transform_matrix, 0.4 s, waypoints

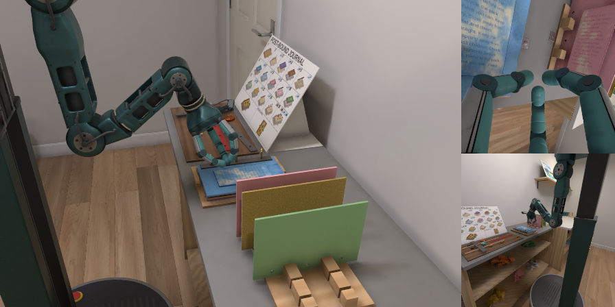R 416 -96 117, 36 -55 -75, -25 -83 49, 14, tips 0 -16 151, 13 7 149, -13 7 149. Base. Camera 212 -948 630, 21 84 -49, 97 -25 0
matrix: 0.898 -0.248 0.362 0.416 -0.008 -0.834 -0.551 -0.096 0.439 0.492 -0.752 0.117; gripper: 0.014; thumb: 0.000 -0.016 0.151; index: 0.013 0.007 0.149; middle: -0.013 0.007 0.149
base: 0.000 0.000 0.000

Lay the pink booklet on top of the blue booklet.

matrix: 0.716 0.146 0.683 0.392 0.623 -0.575 -0.530 -0.171 0.315 0.805 -0.503 0.106; gripper: 0.025; thumb: 0.000 -0.021 0.152; index: 0.018 0.010 0.152; middle: -0.018 0.010 0.152
